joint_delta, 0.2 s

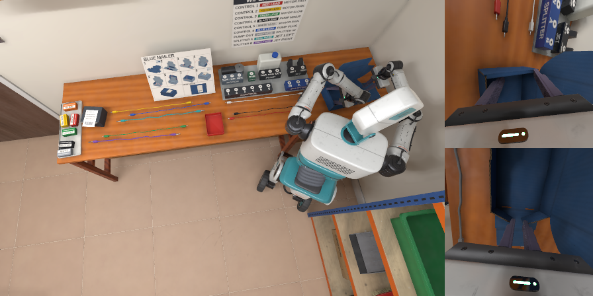R joints 88 8 -87 40 -93 85 -97, 645 -110 870, 9 6 -99, 78 62 11, 21. L joints 105 -1 -119 89 -98 90 52, 502 82 861, 37 48 -80, 47 64 60, 82. Torso joints 305. Base. Camera -551 351 2217, 28 14 -95, 44 -90 0

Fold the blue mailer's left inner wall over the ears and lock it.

R487495496489497489494501 L499517494526496486461498 T499 B500500500
